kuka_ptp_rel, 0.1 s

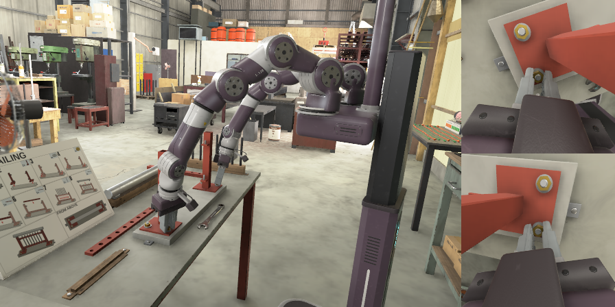R joints -19 80 21 51 35 20 -44, 522 20 46, 11 25 -96, 52 -84 -16, 17. L joints 49 69 44 39 34 30 -92, 400 479 46, 22 -17 -96, -24 -96 12, 17. Torso joints 861. Base. Camera -258 1204 527, 51 -83 -24, -84 -53 5

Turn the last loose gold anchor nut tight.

R: PTP_REL {A1 -0.18, A2 0.44, A3 -1.54, A4 1.68, A5 0.55, A6 -0.68, A7 10.49}
R: GRIP(32.5)
L: PTP_REL {A1 0.14, A2 -0.20, A3 1.70, A4 -2.10, A5 -0.04, A6 0.53, A7 -10.51}
L: GRIP(27.1)
